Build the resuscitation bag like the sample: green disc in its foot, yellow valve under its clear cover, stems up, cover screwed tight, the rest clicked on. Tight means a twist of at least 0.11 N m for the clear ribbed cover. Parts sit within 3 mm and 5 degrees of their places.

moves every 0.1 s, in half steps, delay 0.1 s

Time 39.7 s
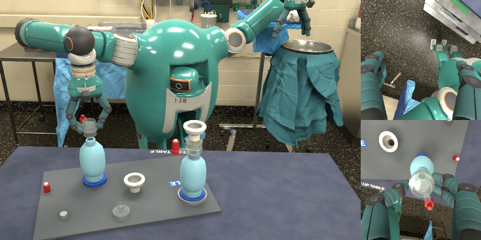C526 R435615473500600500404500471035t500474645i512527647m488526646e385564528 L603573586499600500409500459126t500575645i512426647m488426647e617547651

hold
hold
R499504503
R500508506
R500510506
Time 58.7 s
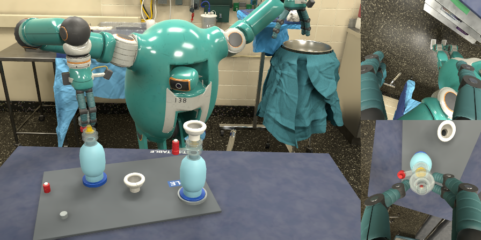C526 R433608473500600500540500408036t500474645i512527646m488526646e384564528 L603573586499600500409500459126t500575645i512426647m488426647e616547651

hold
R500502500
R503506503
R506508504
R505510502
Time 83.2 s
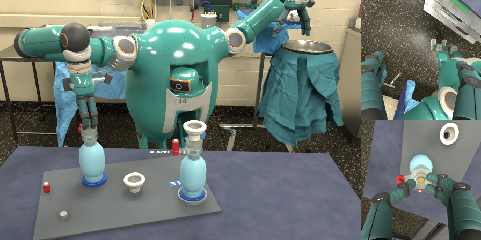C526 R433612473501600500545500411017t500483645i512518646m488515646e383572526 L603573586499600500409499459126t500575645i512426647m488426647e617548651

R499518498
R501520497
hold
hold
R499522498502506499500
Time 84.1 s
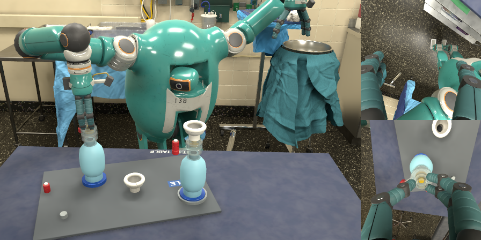C526 R433612474501600500504500400017t500483645i512518646m488515646e383572526 L603573586499600500409499459126t500575645i512426647m488426647e617548651

R501520497504592499500
R502520499502592499500
R502520499503594501500
R501522497504592500500
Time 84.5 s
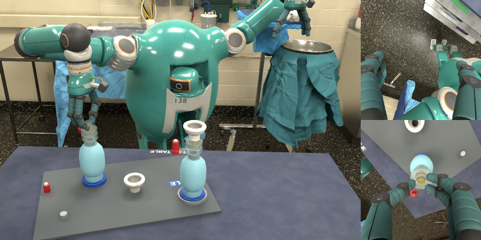C526 R434612474501600500441501419017t500482645i512518646m488514646e383571526 L603573586499600500409499459126t500575645i512426647m488426647e617548651

R501522497504592500500
R499520498503594501500
R501520497503592501500
R501522497504592500500
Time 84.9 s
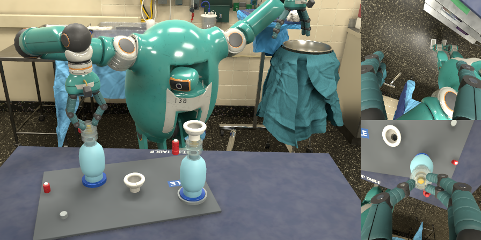C526 R434613474501600500403501474017t500482645i512518646m488514646e383571526 L603573586499600500409499459126t500575645i512426647m488426647e617548651

R499522498504592500500
R499522496504592500500
R499520496504594500500
R499522496504594500500
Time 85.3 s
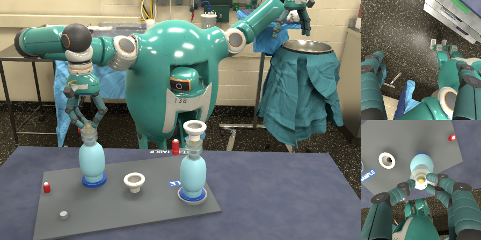C526 R434613474502600500408502540017t500482645i512518646m488514646e383571526 L603573586499600500409499459126t500575645i512426647m488426647e617548651

R499522496504594500500
R499522496504592500500
R499522496504592500500
R497522497504592500500
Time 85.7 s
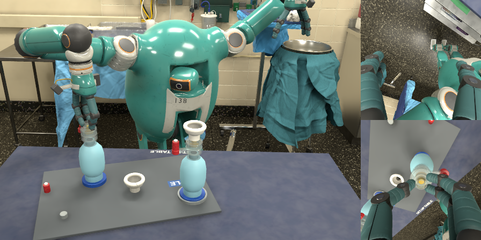C526 R434613473502600499453501588017t500482645i512518646m488514646e383571526 L603573586499600500409499459126t500575645i512426647m488426647e617548651

R497522497504588500500
R497522499504574500500
R497522499504562500500
R497522499504560500500
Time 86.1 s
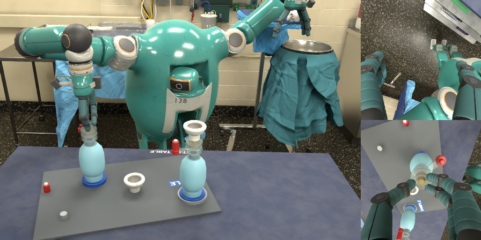C526 R434613473501600499507501600017t500483645i512518646m488514646e383571526 L603573586499600500409499459126t500575645i512426647m488426647e617548651

R497522499504558500500
R497522499504558500500
R497522499504558500500
R497522499504560500500
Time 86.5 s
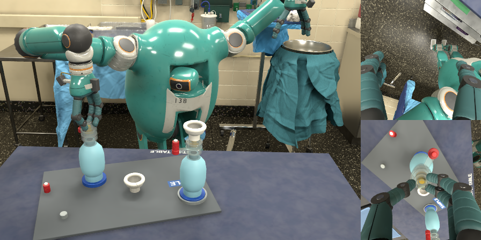C526 R434613473501600499547501588016t500483645i512518646m488515646e384571526 L603573586499600500409499459126t500575645i512426647m488426647e617548651

R496524500504554500500
R498524501504538500500
R498522501504526500500
R498522501504522499500
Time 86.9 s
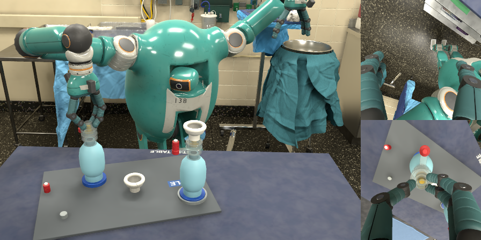C526 R434613473501600499571500571016t500483645i512518646m488515646e384571526 L603573586499600500409499459126t500575645i512426647m488426647e617548651

R498522501504522499500
R499502498500494500500
R499502498
hold
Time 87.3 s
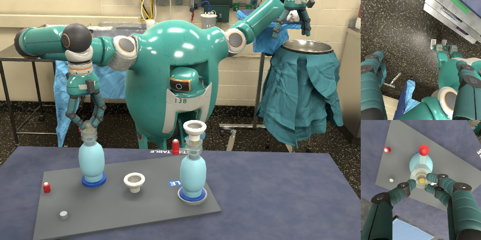C526 R434612472501600499571500570015t500484645i512518646m488513646e384571526 L603573586499600500409500459126t500575645i512426647m488426647e617548651

hold
hold
R499504498t500503499i500497499m500499500
R499502498t500501500i500499500m500500501
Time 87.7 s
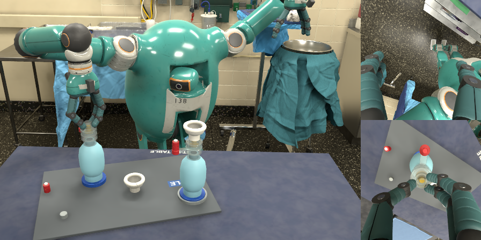C526 R434612472501600499571500570015t500484645i512518646m488513646e384571526 L603573586499600500409500459126t500575645i512426647m488426647e617548651

Rt500499500i500502500m500502500
R500502500t500497500i500503500m500503500
R500500500t500496500i500504500m500504500
R500492500t500494500i500505500m500507500
R497476499m500506500
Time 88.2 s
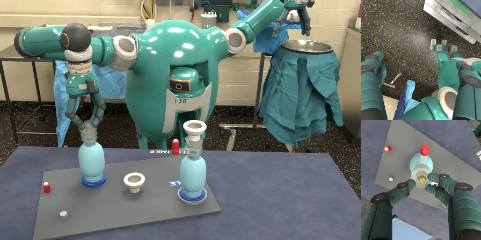C526 R434612472501600499571500570022t500480645i512521646m488517646e384571526 L603573586499600500409500459126t500575645i512426647m488426647e617548651

R490464497i500501500m500505500
R469464493501502502500
R444474487501504502500t500499500
R422500481499512503500
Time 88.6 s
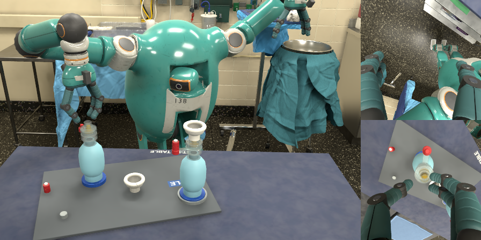C526 R429605471501600499572500569029t500477645i512524646m488522646e383569527 L603573586499600500409500459126t500575645i512426647m488426647e617548651

R412530476499520503500m500501500
R419562473500528504500
R432588473498532505500
R445606474498532505500
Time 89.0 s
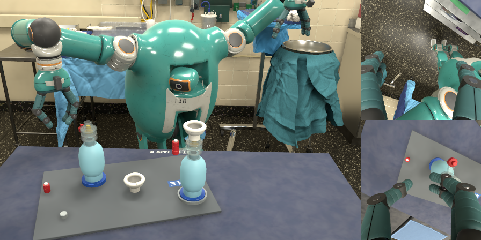C526 R414611467499600499580502559030t500476645i512523646m488523646e381566533 L603573586499600500409500459126t500575645i512426647m488426647e617548651

R456608476500528504500
R471602481500520504500
R481594484499512503500
R489572487
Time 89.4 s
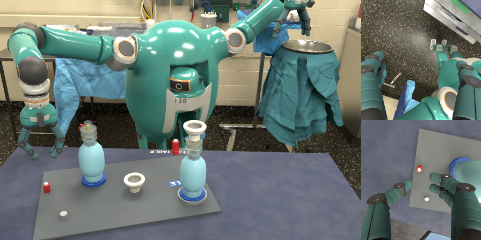C526 R404633462495600499591505542030t500476645i512523646m488523646e380569532 L603573586499600500409500459126t500575645i512426647m488426647e617548651

R493552492
R497528497
R500512500
hold
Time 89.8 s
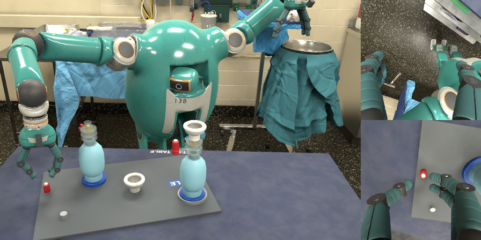C526 R402645460495600498591505540030t500476645i512523646m488523646e380573530 L603573586499600500409500459126t500575645i512426647m488426647e617548651

hold
R503522501500502500500
R504544500
R503550501
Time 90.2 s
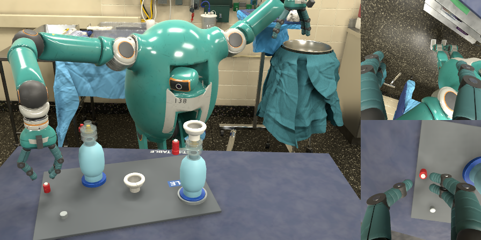C526 R402648461495600498592506540030t500476645i512523646m488523646e380575530 L603573586499600500409500459126t500575645i512426647m488426647e617548651

R502540499497500499500
R500522500
hold
hold
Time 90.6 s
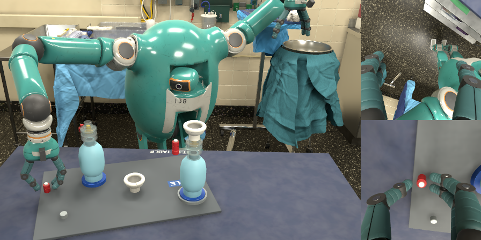C526 R403655460495600497592506539030t500476645i512523646m488523646e380576529 L603573586499600500409500459126t500575645i512426647m488426647e617548651

hold
Rt500508500i500492500m500492500
Rt500512500i500488500m500489500
Rt500508500i500492500m500492500
Rt500507497i500494498m500494498
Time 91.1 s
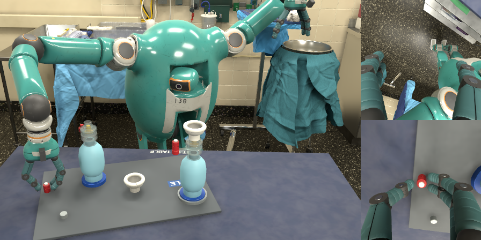C526 R403655460495600497592506539019t500482646i512518647m488518647e380576529 L603573586499600500409500459126t500575645i512426647m488426647e617548651

Rt500516492i500487495m500487495
Rt500520490i500484493m500485494
R501492502t500514494i500487495m500490496
R501476504t500516493i500484494m500489496
